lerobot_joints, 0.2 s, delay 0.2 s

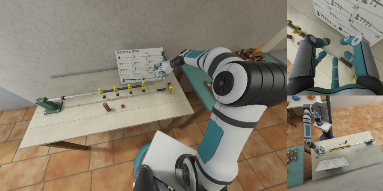R joints -25 27 94 50 52 69, 562 403 1020, -3 65 -76, 27 -73 -63, 52, tips 0 -34 147, 32 -11 146, 20 28 147, -20 28 147, -32 -10 147. Torso joints 630. Base. Camera 4 222 1563, 48 26 -84, 48 -88 0
{"j1.pos": -25.1, "j2.pos": 27.4, "j3.pos": 94.5, "j4.pos": 49.5, "j5.pos": 52.2, "j6.pos": 69.4, "grip.pos": 33, "thumb_x.pos": 0.0, "thumb_y.pos": -33.7, "thumb_z.pos": 146.5, "index_x.pos": 32.2, "index_y.pos": -10.5, "index_z.pos": 146.4, "middle_x.pos": 20.0, "middle_y.pos": 27.9, "middle_z.pos": 146.8, "ring_x.pos": -19.9, "ring_y.pos": 28.0, "ring_z.pos": 146.6, "little_x.pos": -32.1, "little_y.pos": -10.3, "little_z.pos": 147.0, "t1.pos": 630.3, "forward.pos": 0.0, "left.pos": 0.0, "turn_left.pos": 0.0}

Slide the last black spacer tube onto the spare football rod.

{"j1.pos": -25.1, "j2.pos": 27.4, "j3.pos": 94.5, "j4.pos": 49.6, "j5.pos": 52.2, "j6.pos": 69.4, "grip.pos": 97, "thumb_x.pos": 0.0, "thumb_y.pos": -87.6, "thumb_z.pos": 147.5, "index_x.pos": 104.7, "index_y.pos": -34.0, "index_z.pos": 135.8, "middle_x.pos": 50.8, "middle_y.pos": 70.0, "middle_z.pos": 147.7, "ring_x.pos": -50.9, "ring_y.pos": 69.6, "ring_z.pos": 147.6, "little_x.pos": -110.3, "little_y.pos": -36.0, "little_z.pos": 131.4, "t1.pos": 630.3, "forward.pos": 0.1, "left.pos": -0.1, "turn_left.pos": 0.0}
